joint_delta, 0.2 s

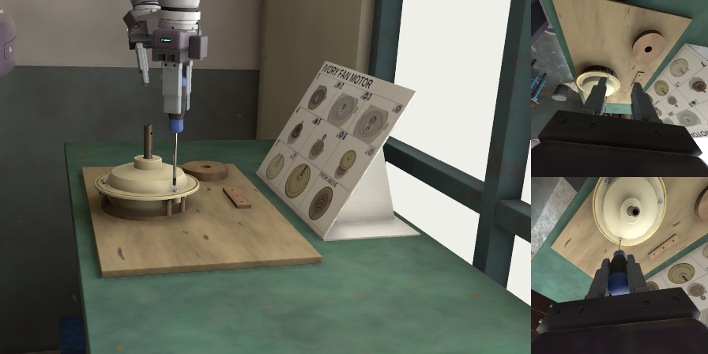R joints -20 20 35 97 1 28 51, 404 -65 1030, 0 0 -100, 53 85 1, 27. L joints 23 4 73 65 35 50 -139, 418 233 1029, 8 -44 -89, 100 0 9, 42. Torso joints 837. Base. Camera 199 -1208 1238, 29 92 -27, 96 -29 6

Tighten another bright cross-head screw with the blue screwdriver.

R497502499497491503232473
